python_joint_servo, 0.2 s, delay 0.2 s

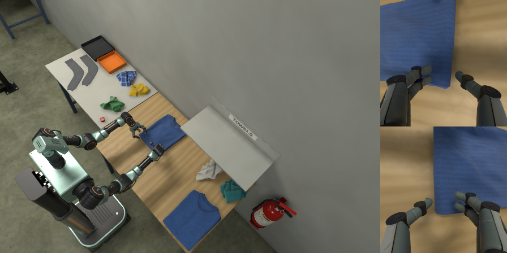R joints 33 -7 65 16 -83 1, 640 -96 61, 23 37 -90, 97 -1 24, 43, tips 0 -30 145, 12 30 146, -12 29 146. L joints 34 -7 64 16 -83 0, 643 88 62, 22 -38 -90, -97 1 -24, 44, tips 0 31 146, 12 -30 146, -12 -30 146. Torso joints 761. Base. Camera 86 -769 1944, 41 30 -86, 71 -70 10
right.servo_j([0.573, -0.115, 1.138, 0.275, -1.451, 0.011])
right.gripper.move(0.043)
right.move_thumb(0.000, -0.030, 0.145)
right.move_index(0.012, 0.030, 0.146)
right.move_middle(-0.012, 0.029, 0.146)
left.servo_j([0.587, -0.125, 1.113, 0.273, -1.444, 0.002])
left.gripper.move(0.044)
left.move_thumb(0.000, 0.031, 0.146)
left.move_index(0.012, -0.030, 0.146)
left.move_middle(-0.012, -0.030, 0.146)
torso.move(0.761)
base.move(0.000, 0.000, 0.000)

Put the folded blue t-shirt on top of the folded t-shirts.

right.servo_j([0.575, -0.110, 1.083, 0.282, -1.401, -0.005])
right.move_thumb(0.000, -0.031, 0.145)
right.move_middle(-0.012, 0.030, 0.146)
left.servo_j([0.592, -0.122, 1.056, 0.273, -1.393, -0.014])
left.move_thumb(0.000, 0.031, 0.145)
